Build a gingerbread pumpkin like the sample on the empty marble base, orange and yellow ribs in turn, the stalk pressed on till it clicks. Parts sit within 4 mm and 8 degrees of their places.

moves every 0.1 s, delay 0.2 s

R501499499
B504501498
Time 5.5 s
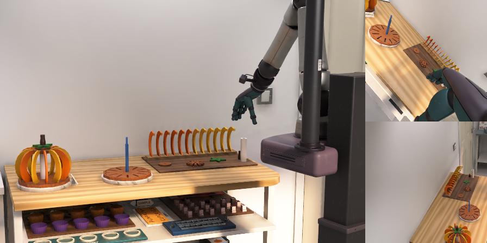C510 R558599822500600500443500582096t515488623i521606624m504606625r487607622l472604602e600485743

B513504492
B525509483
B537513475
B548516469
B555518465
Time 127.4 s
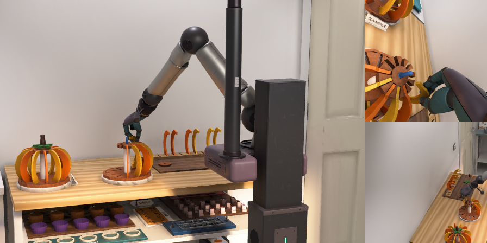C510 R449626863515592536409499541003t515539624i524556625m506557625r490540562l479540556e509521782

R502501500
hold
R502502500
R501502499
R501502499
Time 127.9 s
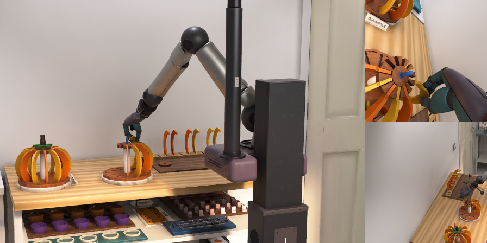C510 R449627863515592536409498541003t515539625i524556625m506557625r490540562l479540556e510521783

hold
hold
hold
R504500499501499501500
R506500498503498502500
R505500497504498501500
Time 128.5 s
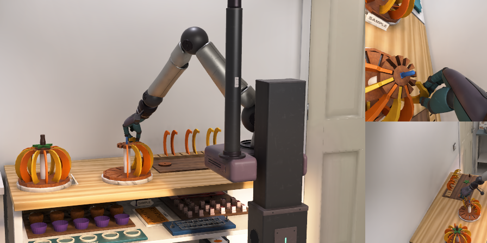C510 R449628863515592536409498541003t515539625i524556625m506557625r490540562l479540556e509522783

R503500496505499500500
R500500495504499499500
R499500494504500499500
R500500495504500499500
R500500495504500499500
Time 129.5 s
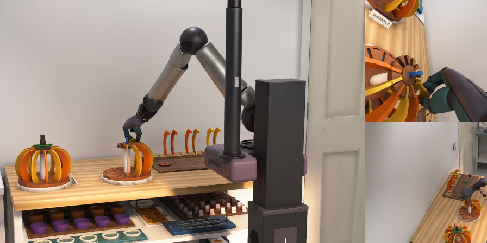C510 R449629861514588545408495539003t515539625i524556625m506557625r490540562l479540556e508522780

R501501498
R501502497502500500500
R501501497t500503499m500499500
Rt500501500i500499500
Rt500499500i500501500m500501500
Rt500497500i500503500m500503500
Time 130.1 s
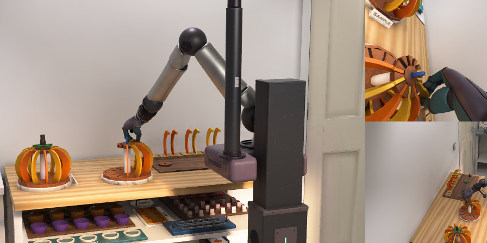C510 R449629861514587546408495538004t515538625i524556625m506557625r490540562l479540556e507522778

hold
Rt500497500
Rm500499500r500500502l500500502
Rm500499500
hold
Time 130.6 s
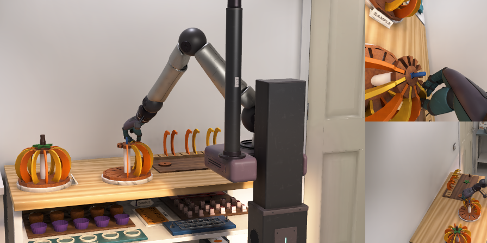C510 R449629860514587547408495538009t515535625i524559625m506560625r490540562l479540556e507523778

Rr500500502l500500502
hold
Rr500500502l500499501
Rl500499501
R501494499
R501484499
R501473499
R502466500
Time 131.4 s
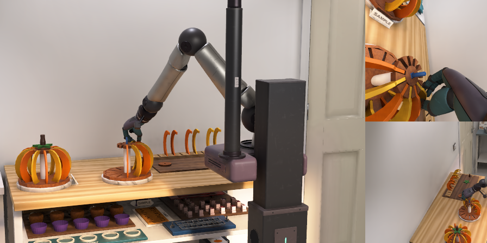C510 R449629861515587547408495538010t515534625i524560625m506559625r491540566l479539559e508522777

R502457500e505496469
R502446500e506496464
R502433500e510493463
R505423502e516490469
R514423511e521486483
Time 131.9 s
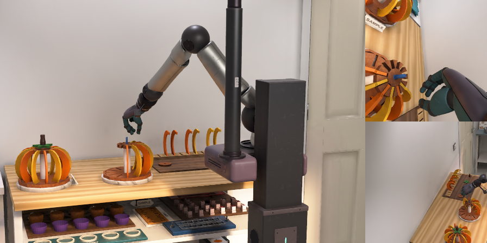C510 R449613861514587547408495538010t515534625i524560625m506559625r491540566l479539559e511519766

R526430522e526483498
R534445528e526483510
R534463528e522485514
R526477521e515490512
R515489512e507495507
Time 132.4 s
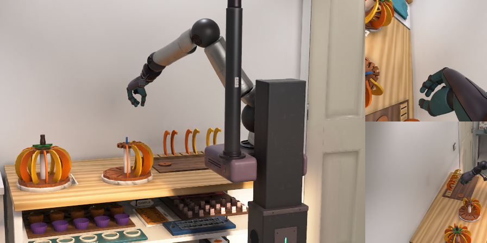C510 R457585867514587547408495538010t515534625i524560625m506559625r491540566l479539559e521513764

Re502498503
hold
hold
hold
hold
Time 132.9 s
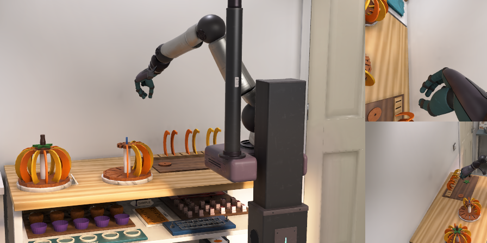C510 R461581872514587547408495538010t515534625i524560625m506559625r491540566l479539559e523511766

R501500499500500499500
R500503500e499501503
R498506501499501497500e498501508
R496510502497501496500e497502513
R493513503496502495500e496502518
R492516505496502494500e495503522
R491516507496503494500e496503527
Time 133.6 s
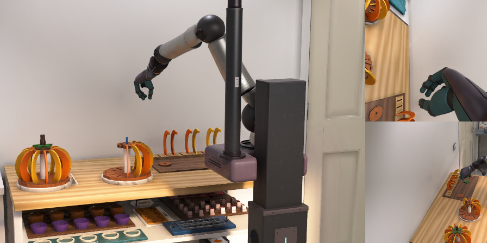C510 R460584872518588545408499539010t515534625i524560625m506559625r491540566l479539559e522512770

R492515510497504494500e497504531
R492512514498506495500e499504534
R492507518499507497500e501504536
R492502521500508499500e504504537
R493496524502509501500e506505537
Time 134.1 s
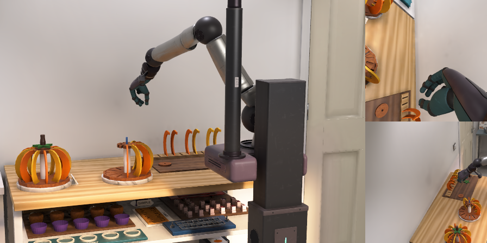C510 R457590876528588539411509544010t515534625i524560625m506559625r491540566l479539559e521513782

R494491527503509503500e508505536
R496485528504510505500e510505534
R497482528505510506500e511504531
R499481527505509506500e511504527
R500481524505508506500e510503522
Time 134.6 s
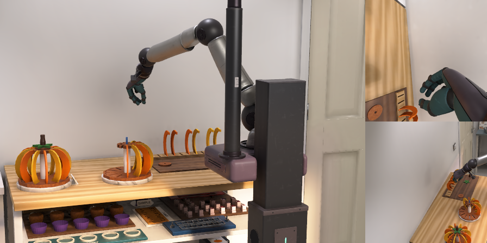C510 R454588886531587538417505555010t515534625i524560625m506559625r491540566l479539559e524515796

R501484519504506505500e508502517
R502487513503504504500e506502511
R502492507502502503500e503501506
Re501501503
hold
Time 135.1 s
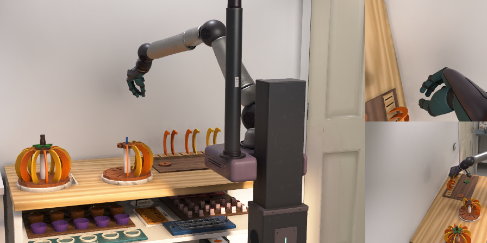C510 R453582895528587540422496563010t515534625i524560625m506559625r490540566l479539559e528516803

hold
R506506505500495500500t500498500i500501500m500502500
R512513511498490500500i500502500
R519524521493484498500
R525531529489479497500
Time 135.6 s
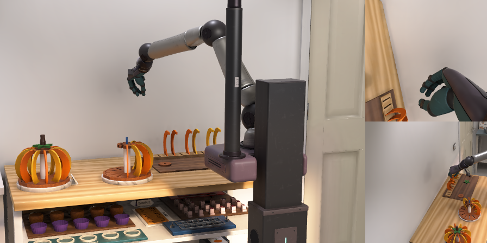C510 R454583897526587541420496560013t515533625i524560625m506560625r491540566l479539559e529516804

R530538536490472499500
R533542539494468502500
R536543540497465505500
R537544541499464505500
R537543543498464504500
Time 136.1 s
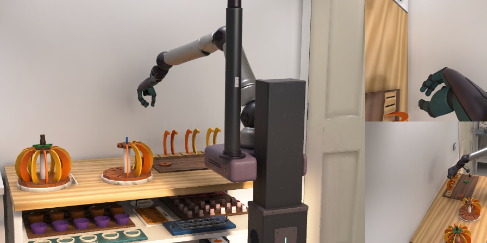C510 R464599910513591538404503527014t515532625i524561625m506561625r490540566l479539559e546524827

R536543544497465502500
R533540540496468501500
R528536533496473500500
R521532523497480500500
R515527515499486500500
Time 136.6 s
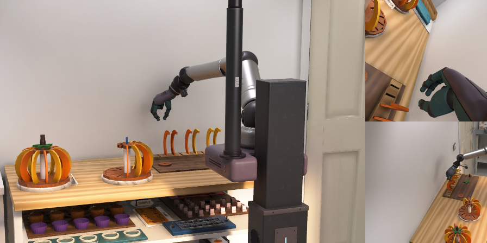C510 R477616927493593535402500480014t515532625i524561625m506561625r490540566l479539559e562551850

R509518507
R505509503500496500500
hold
hold
hold
